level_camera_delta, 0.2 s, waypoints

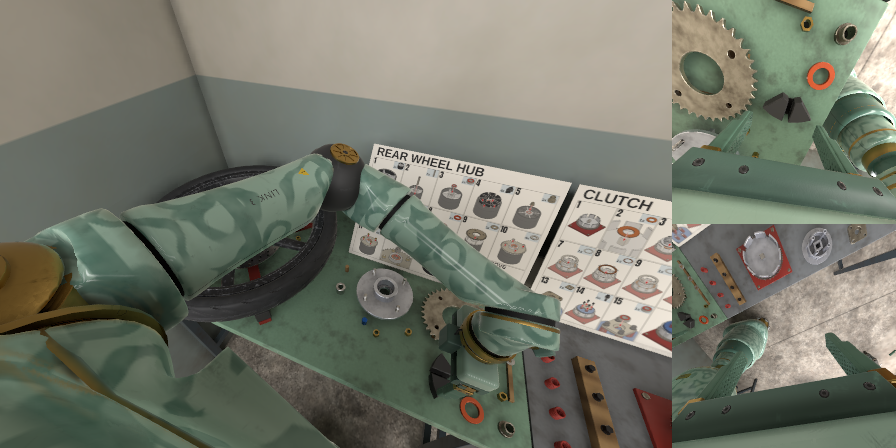R 531 189 -153, 0 100 1, 82 0 -57, 110. L 200 505 145, -10 99 3, -33 -1 -94, 84. Base. Head 35 45. Camera 570, 0 71 71, 100 0 0

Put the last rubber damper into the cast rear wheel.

R499500500 L504507497500502499500 B500500500 E499500
